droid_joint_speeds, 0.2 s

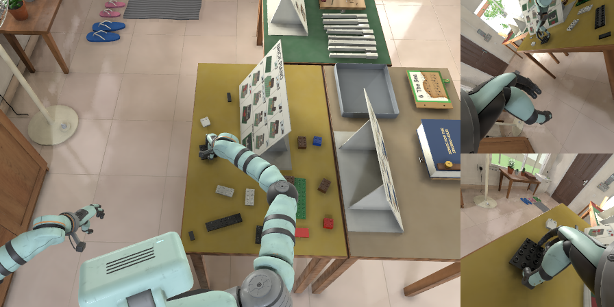R joints 76 45 -73 59 81 -43 58, 708 -200 796, 1 26 -97, 100 -5 0, 35, tips 13 6 97, 13 71 97, 5 37 57. L joints 52 80 -41 132 86 -69 52, 447 202 917, 0 0 -100, -82 57 0, 39, tips 12 -13 104, 18 -65 105, 3 -65 105. Torso joints 195. Base. Camera -40 -119 2014, 50 -11 -86, -22 -98 0

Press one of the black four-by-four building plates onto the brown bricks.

[0.01, 0.01, 0.01, 0.02, 0.01, -0.02, 0.01, 0.74, -0.003, 0.015, -0.005, 0.001, -0.013, -0.004, 0.000, 0.000, -0.007, 0.00, 0.00, 0.00, 0.00, 0.00, 0.00, 0.00, 0.51, 0.000, 0.000, 0.000, 0.000, 0.000, 0.000, 0.000, 0.000, 0.000, 0.000, 0.000, 0.000, 0.00]
